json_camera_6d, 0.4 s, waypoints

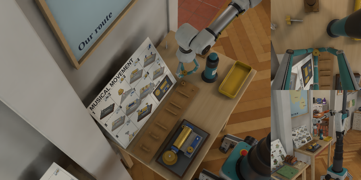R 235 -83 1445, 11 46 88, 35 82 -46, 21, tips 0 -16 199, 15 9 199, -15 9 199. Base. Camera 2134, -12 -45 -88
{"arm": {"position": [0.235, -0.083, 1.445], "rotation": [0.932, -0.356, 0.070, 0.346, 0.816, -0.463], "gripper": 0.021, "thumb": [0.000, -0.016, 0.199], "index": [0.015, 0.009, 0.199], "middle": [-0.015, 0.009, 0.199]}, "base": [0.000, 0.000, 0.000]}

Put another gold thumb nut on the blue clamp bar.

{"arm": {"position": [0.233, 0.006, 1.350], "rotation": [0.378, -0.842, 0.384, 0.919, 0.292, -0.264], "gripper": 0.006, "thumb": [0.000, -0.002, 0.194], "index": [-0.004, -0.002, 0.192], "middle": [0.004, -0.002, 0.191]}, "base": [0.000, 0.000, 0.000]}
